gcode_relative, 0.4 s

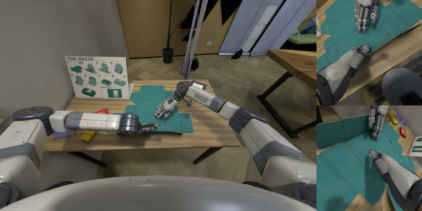R 529 -88 785, 0 -17 -99, -28 95 -16, 31, tips 55 104 74, 27 143 97, 3 156 99, -18 145 97, -40 123 85. L 333 65 812, -41 -14 -90, -91 7 41, 32, tips 55 -104 75, 27 -143 97, 8 -159 95, -17 -146 96, -40 -123 85. Base. Head 0 52. Camera 117 0 1401, 62 0 -78, 0 -100 0

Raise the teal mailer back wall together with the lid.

T1 G91 G1 X-15.7 Y-1.6 Z0.3 A0.0 B0.0 C0.0 S15.7
T1 M100 (middle) 1.1 -0.6 -0.4
T2 G91 G1 X-16.2 Y-0.9 Z-0.1 A0.0 B0.0 C0.0 S18.3
T2 M100 (middle) -1.8 2.4 2.8
T2 M100 (ring) -0.2 1.2 0.2
